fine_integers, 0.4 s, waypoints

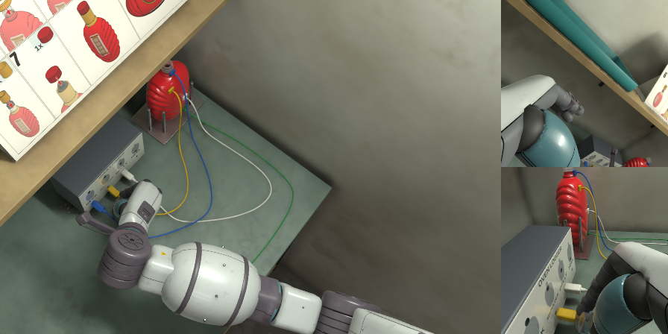R 677 -416 842, 52 -18 -83, -33 -94 0, 0, tips 18 49 153, 25 66 155, 8 54 88. L 600 3 1157, -10 -96 -27, -99 7 10, 119, tips 21 13 152, 30 -130 154, 6 -130 154. Camera 385 -57 2073, 5 -40 -91, -92 -37 12
67717,-41599,84171,28765,-4878,8727,0,1838,4905,15266,2481,6561,15530,829,5412,8781,60007,294,115699,13873,-13795,9293,11900,2139,1349,15195,2993,-12955,15361,582,-13006,15449

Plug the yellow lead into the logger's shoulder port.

68648,-41653,84168,28770,-4824,8809,58,2135,5494,15102,2588,5803,15296,827,5405,8758,60248,276,115539,13887,-13782,9272,11900,2134,1348,15194,2996,-12955,15362,582,-13005,15449
